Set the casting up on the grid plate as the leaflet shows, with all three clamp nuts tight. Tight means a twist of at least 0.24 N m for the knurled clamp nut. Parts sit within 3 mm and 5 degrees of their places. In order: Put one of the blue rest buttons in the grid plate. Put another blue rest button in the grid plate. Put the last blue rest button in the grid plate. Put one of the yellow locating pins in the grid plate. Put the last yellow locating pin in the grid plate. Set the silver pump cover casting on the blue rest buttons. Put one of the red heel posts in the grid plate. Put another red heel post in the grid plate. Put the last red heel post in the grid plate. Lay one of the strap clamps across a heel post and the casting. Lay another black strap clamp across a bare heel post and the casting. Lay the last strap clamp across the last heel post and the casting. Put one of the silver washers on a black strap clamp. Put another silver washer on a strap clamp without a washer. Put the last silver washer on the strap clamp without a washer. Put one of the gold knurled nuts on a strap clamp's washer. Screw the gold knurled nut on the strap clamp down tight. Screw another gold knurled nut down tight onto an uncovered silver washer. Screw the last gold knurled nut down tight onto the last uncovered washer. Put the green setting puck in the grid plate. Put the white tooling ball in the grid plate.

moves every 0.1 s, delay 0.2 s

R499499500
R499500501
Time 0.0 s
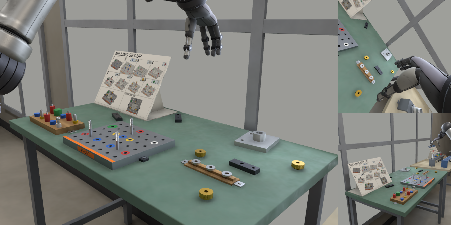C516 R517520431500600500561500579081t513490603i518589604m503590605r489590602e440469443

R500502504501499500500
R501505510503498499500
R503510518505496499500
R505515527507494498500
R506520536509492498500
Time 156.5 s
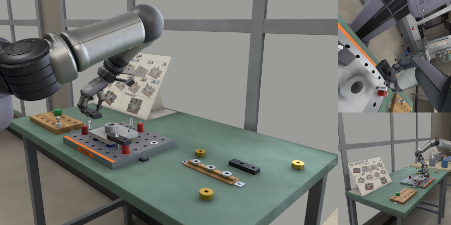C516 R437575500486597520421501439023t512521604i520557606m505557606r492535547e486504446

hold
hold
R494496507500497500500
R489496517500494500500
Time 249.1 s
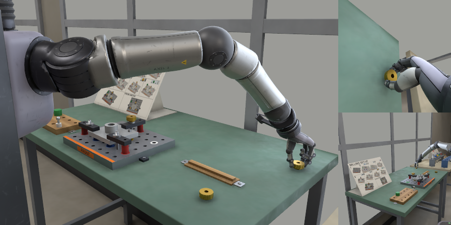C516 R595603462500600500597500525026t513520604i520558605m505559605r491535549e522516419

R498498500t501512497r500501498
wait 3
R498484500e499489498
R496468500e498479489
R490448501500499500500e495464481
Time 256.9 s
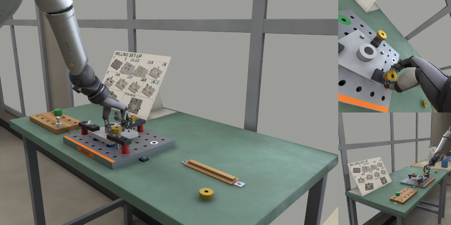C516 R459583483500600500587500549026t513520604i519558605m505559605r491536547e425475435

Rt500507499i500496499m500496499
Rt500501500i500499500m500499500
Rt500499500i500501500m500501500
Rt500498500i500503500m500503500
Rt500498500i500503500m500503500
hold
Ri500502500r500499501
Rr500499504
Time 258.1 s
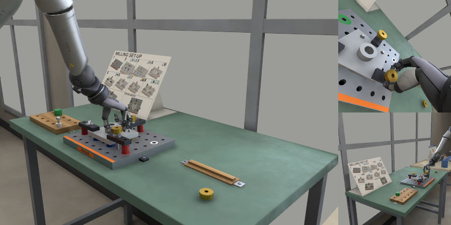C516 R459583482500600500587500549034t513517604i520563606m505562605r491535552e425475434

R517499506e497501518
R504499531e491501537
R484500541r500500501
R466500527
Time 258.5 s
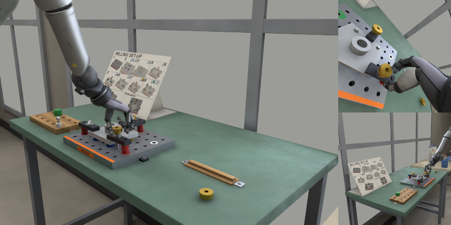C516 R463583481500600500587500549034t513516604i520563606m505562605r491534554e424475437

R467499502
R488499471t504505500
R513499460t501502500e510499466
R532500473e510504482
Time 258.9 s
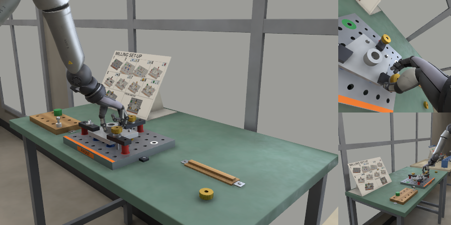C516 R455583485500600500587500550036t513515604i520563606m506566606r491534555e421473441

R530501498m499491498e504506508
R511499529i499494499m500497499e493505534
R487499541500500500500i500498500e485500542
R466500527m500501500
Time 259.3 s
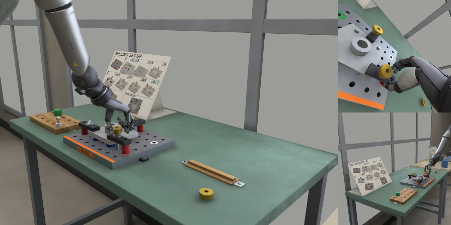C516 R464583481500600500587500549034t512516604i520563605m505562605r491534555e423474440

R465500502i500501500
R486500470t506508500
R512499459t502502500
R531500472t500501500
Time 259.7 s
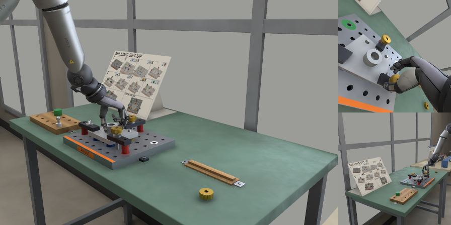C516 R455583485500600500587500550035t513516605i520562605m506565605r491534555e419473444

R530501497t499499500i499497500m498492499
R511500529i499494500
R486499541i500498500m500499500
R466500527
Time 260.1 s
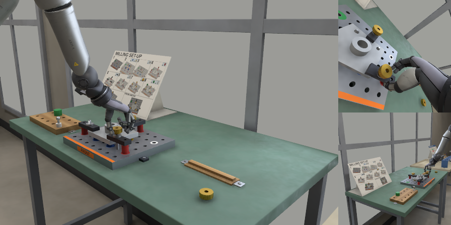C516 R464584481500600500587500549034t512516605i520563605m505562605r491534555e422474441

R465499502t509506500
R487500470t506507500
R512499459t502502500
R531500472t500501500
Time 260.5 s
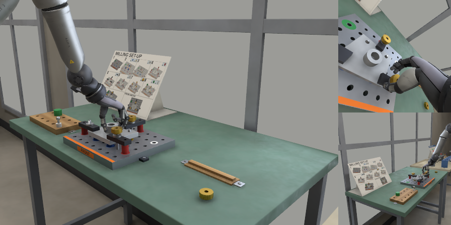C516 R455583485500600500587500550035t513516604i520562605m506565606r491534555e419472445

R530501497t499500500m498492499
R511500529
R487499541m500499500
R466500527m500501500e485496524
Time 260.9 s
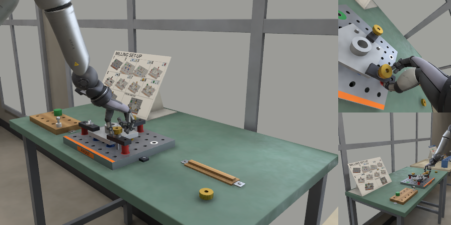C516 R464584481500600500587500549034t512516604i520563605m505562605r491534555e422474441

R465499502t509506501e493494498
R486500470t507508500
R512500458t502502500
R531500472
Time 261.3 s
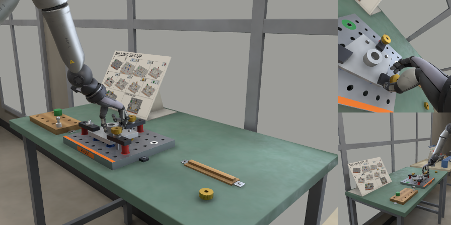C516 R455584485500600500587500550036t513516605i520562605m506566606r491534555e419473445

R530501498t499499500m499492499
R511499529i498494499
R486499542i499498500m500499500
R466500527i499500500
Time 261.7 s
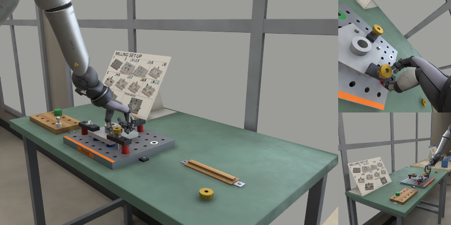C516 R464584481500600500587500549034t513516605i520562605m505562605r491534555e422474441

R465499502t508507500i500501500
R487500469t506508500
R512499458t501502500
R531501472
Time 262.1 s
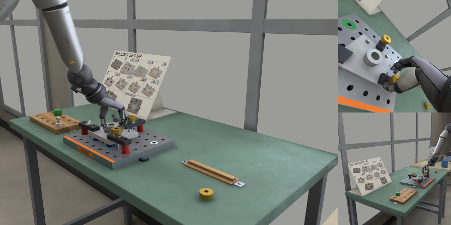C516 R455584485500600500587500550035t513516604i520563605m506565606r491534555e418472445

R530501498m499492498
R510499529i499494500
R492499545i500498500m500499500
R485500538m500501500
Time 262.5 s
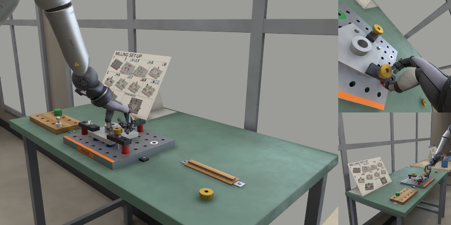C516 R464584481500600500587500549034t513516605i520563605m505562605r491534555e422474442

Rt508507500
Rt508512500
Rt503506499
Rt500501500
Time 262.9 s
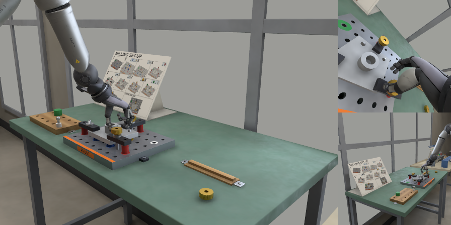C516 R460584490500600500587500549033t514517604i520562605m505563605r491534555e418474451

hold
hold
R484499492t499499500e500496490
R474499481
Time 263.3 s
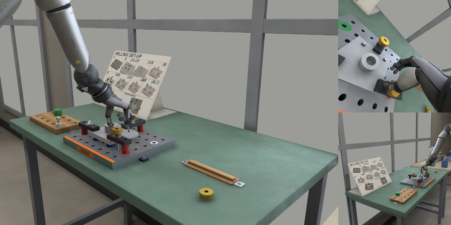C516 R460584490500600500587500549033t513517604i520562605m505563605r491534555e418474451

R483498464
R504498454
R527500468m500499500
R534502489m499491499
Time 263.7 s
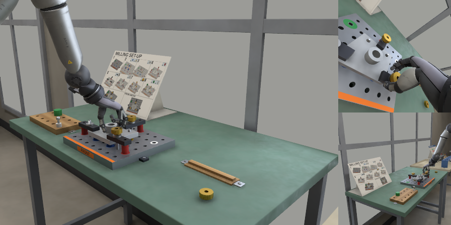C516 R456583483500600501587499550038t513516604i520563605m507571606r491534555e419472443

R518500519
R495499541m500499500
R471499533
R462499511t506504500
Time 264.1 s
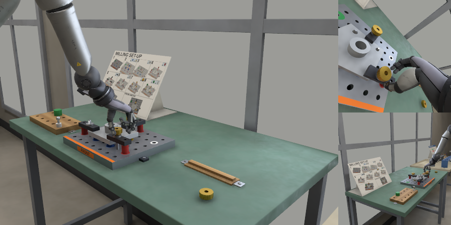C516 R463584483500600500587500549037t507513604i520563605m506562605r491534555e421474444

R479500479t508509500
R504500458t503503500
R526500467t500501500
R534501489m498492499
